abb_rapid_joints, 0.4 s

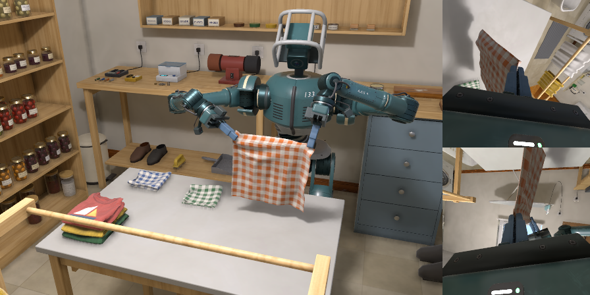R joints 90 54 -71 93 125 -56 -56, 541 -131 1116, 30 83 -46, -94 16 -31, 2. L joints 105 37 -76 98 83 -88 -29, 539 124 1116, 52 -16 -84, 85 5 52, 2. Torso joints 329. Base. Camera 1782 251 1661, -86 -30 -41, -32 95 -2
T_ROB_R: MoveAbsJ [90.4,53.9,-70.9,93.1,124.7,-55.7,-56.4], vmax, fine, tool0;
T_ROB_R: g_MoveTo 2.2;
T_ROB_L: MoveAbsJ [105.2,37.4,-75.5,97.9,82.7,-87.9,-29.0], vmax, fine, tool0;
T_ROB_L: g_MoveTo 2.3;
Set_torso [329.2];
Set_base [0.0,0.0,0.0];

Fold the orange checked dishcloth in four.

T_ROB_R: MoveAbsJ [89.2,50.0,-72.2,92.6,121.3,-54.8,-56.7], vmax, fine, tool0;
T_ROB_R: g_MoveTo 0.0;
T_ROB_L: MoveAbsJ [102.9,40.5,-76.2,98.5,82.2,-88.2,-31.3], vmax, fine, tool0;
Set_base [0.2,0.0,0.0];
